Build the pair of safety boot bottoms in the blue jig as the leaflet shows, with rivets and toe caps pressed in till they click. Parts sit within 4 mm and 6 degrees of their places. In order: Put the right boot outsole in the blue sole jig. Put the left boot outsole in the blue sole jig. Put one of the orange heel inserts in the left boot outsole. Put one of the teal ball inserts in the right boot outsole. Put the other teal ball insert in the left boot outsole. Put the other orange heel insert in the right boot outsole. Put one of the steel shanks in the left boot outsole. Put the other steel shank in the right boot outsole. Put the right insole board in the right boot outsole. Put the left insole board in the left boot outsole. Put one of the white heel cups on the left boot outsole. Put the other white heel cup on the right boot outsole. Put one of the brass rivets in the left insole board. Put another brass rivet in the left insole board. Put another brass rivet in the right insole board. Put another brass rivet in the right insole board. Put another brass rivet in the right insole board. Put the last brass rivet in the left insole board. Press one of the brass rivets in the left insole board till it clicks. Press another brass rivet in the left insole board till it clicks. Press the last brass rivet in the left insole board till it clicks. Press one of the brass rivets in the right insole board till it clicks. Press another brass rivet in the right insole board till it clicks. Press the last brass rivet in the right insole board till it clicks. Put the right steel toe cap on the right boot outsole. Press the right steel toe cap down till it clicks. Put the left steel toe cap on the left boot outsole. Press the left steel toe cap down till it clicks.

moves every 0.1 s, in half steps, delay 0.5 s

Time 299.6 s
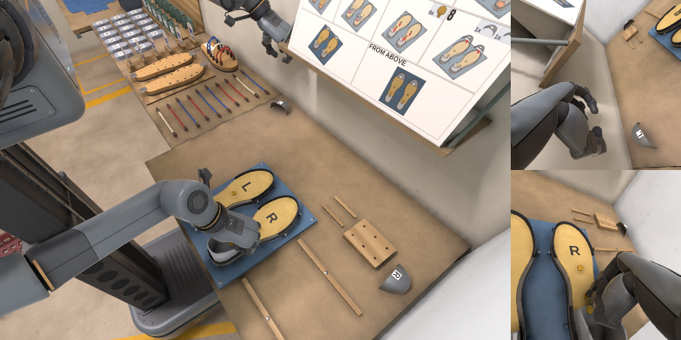C553 R479660315487599503598513482000t523543581i523544622m506544575r487540567e396583261 L510619448516597516421503561012t517474607i526434609m506456575r487460566e401546470

R505478509i500505502e508500499
R522460519i500505502e520510502
R541474529i500501501e541530515
R552502536i500499500e553542526
R541522529i500498499e543534525
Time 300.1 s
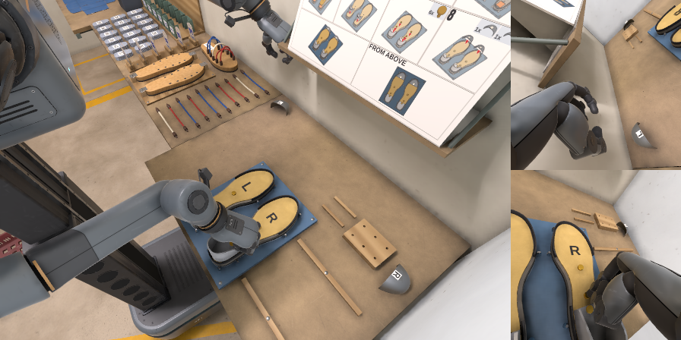C553 R478660315486599503597514482000t523542581i523545623m506544575r487540567e396583261 L510619448516598516421503561012t517474607i526434609m506456575r487460566e401546470

R522530517e524518519
R507528507e511510511
R500522500e503506506
R496522500i500504502e500504504
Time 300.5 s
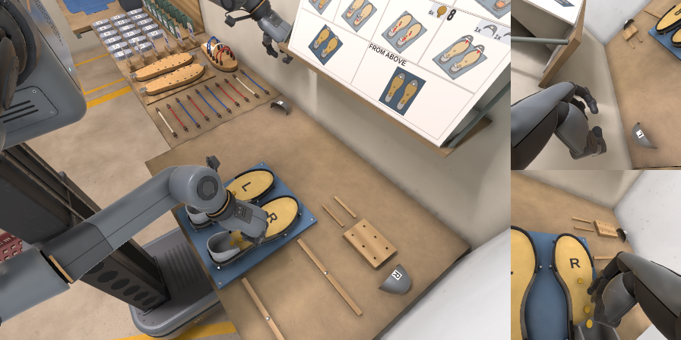C553 R485655320485599503597515482000t524544581i524548624m506544575r487540567e400586262 L510619448516598516420503561012t517474607i526434609m506456575r487460566e401546470

R494526499i500504502e499502506
R492526499e498502504
Ri501507503e498502504
Ri501508503
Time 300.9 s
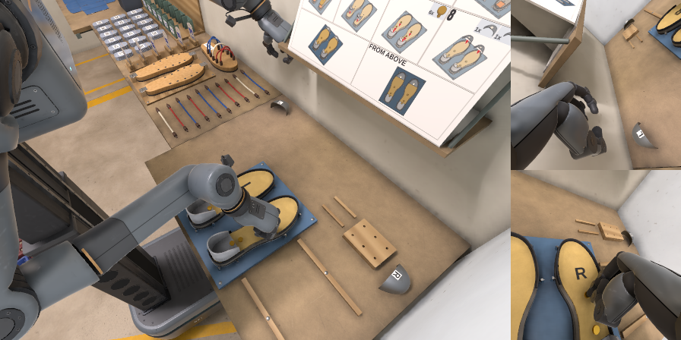C553 R490660323486599503597514482000t524544580i523544622m506544575r487540567e407591266 L511619448516598516421503561012t517474607i526434609m506456575r487460566e401546470

Ri501509503
R490522501
R492516501i501508503
R494508499
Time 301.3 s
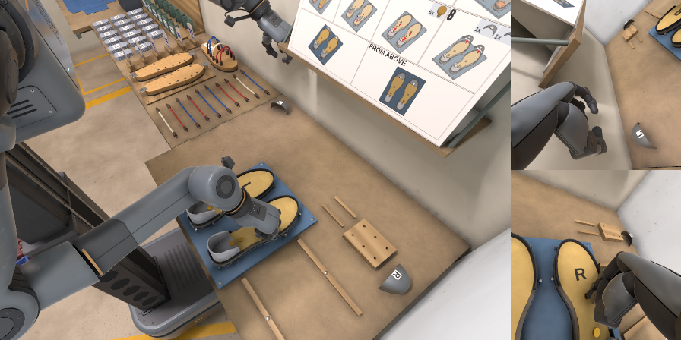C553 R491660323487599503598514482000t523543581i523541621m506544575r487540567e407591266 L510619448516598516421503561012t517474607i526434609m506456575r487460566e401546470

R496490500i501508503
R498474500i501509503
R500468500i500503501
R496476498i500498499
